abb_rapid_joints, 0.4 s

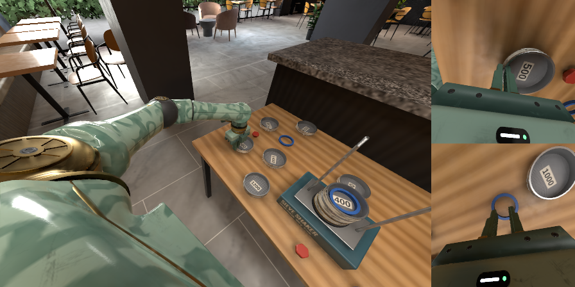R joints 97 58 -112 69 -111 63 26, 589 -500 77, 23 -12 -97, -46 -89 1, 24. L joints 76 37 -82 71 101 -91 -44, 579 273 30, 0 -1 -100, 97 -25 0, 4. Torso joints 262. Base. Camera 159 51 575, 51 43 -74, 64 -77 0
T_ROB_R: MoveAbsJ [96.8,57.5,-112.5,68.5,-110.6,63.1,25.6], vmax, fine, tool0;
T_ROB_R: g_MoveTo 24.1;
T_ROB_L: MoveAbsJ [76.1,37.1,-82.1,70.5,101.0,-91.1,-43.7], vmax, fine, tool0;
T_ROB_L: g_MoveTo 4.5;
Set_torso [262.2];
Set_base [0.0,0.0,0.0];

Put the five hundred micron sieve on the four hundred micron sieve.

T_ROB_L: MoveAbsJ [82.0,38.7,-83.6,85.3,106.5,-99.5,-27.5], vmax, fine, tool0;
T_ROB_L: g_MoveTo 0.3;
Set_base [-0.1,0.1,0.0];
